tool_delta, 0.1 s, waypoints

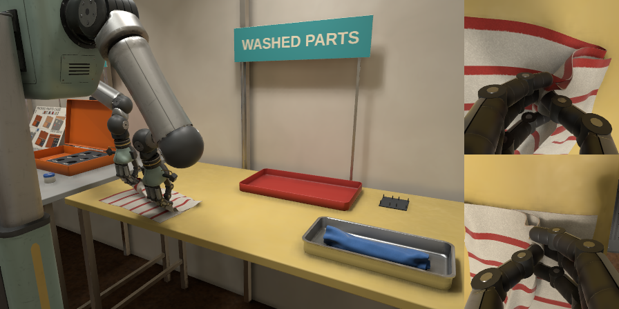R -240 430 1073, 15 96 23, -51 28 -81, 0, tips 0 -7 144, 23 -3 143, 0 9 149, -23 -4 143. L -410 417 1275, 9 98 15, 51 -17 84, 0, tips 0 8 145, 23 2 143, 0 -9 149, -23 6 143. Base. Camera 1281, -1 24 97, 100 2 0

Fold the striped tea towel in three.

R499472476499500500500t500514493i500500500m500486494r500499499 L509513477493500502500t500485492i500501500m500516494r500501499 B500501500
